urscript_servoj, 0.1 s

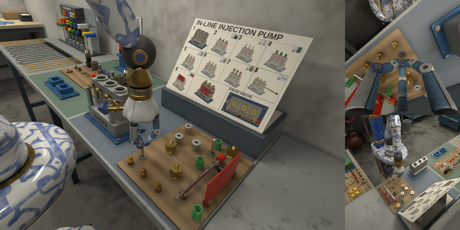R joints 0 18 -23 133 14 31 -59, 368 -118 871, 0 0 -100, 91 42 0, 5, tips 0 -11 147, 8 5 146, -9 5 146. Torso joints 513. Base. Camera 110 -453 1237, 63 56 -54, 69 -72 7
servoj([0.0010, 0.3215, -0.4022, 2.3152, 0.2440, 0.5375, -1.0234])
rq_move(247)
set_thumb([0.000, -0.011, 0.147])
set_index([0.008, 0.005, 0.146])
set_middle([-0.009, 0.005, 0.146])
set_torso([0.513])
set_base([0.000, 0.000, 0.0000])

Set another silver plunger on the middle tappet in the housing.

rq_move(255)
set_thumb([0.000, -0.004, 0.144])
set_index([0.000, 0.000, 0.142])
set_middle([-0.001, 0.001, 0.142])
set_base([0.000, 0.000, 0.0004])
